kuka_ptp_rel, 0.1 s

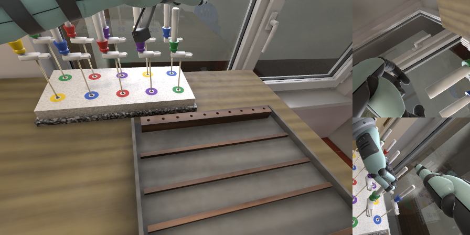R joints 134 71 -70 57 147 -95 7, 673 -251 341, 14 14 -98, 68 70 19, 25, tips 47 87 63, 22 121 81, 3 129 86. L joints 127 30 -67 72 64 -51 -11, 715 -138 293, 94 0 -33, -1 100 -4, 24, tips 13 -14 91, 13 -65 92, 5 -36 62. Torso joints 72. Base. Head -14 23. Camera 289 -24 374, 67 -23 -71, -23 -97 10

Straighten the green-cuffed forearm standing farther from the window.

R: GRIP(24.9)
L: PTP_REL {A1 -0.97, A2 -0.30, A3 -0.16, A4 -0.24, A5 -1.39, A6 0.98, A7 -0.02}
L: GRIP(24.6)
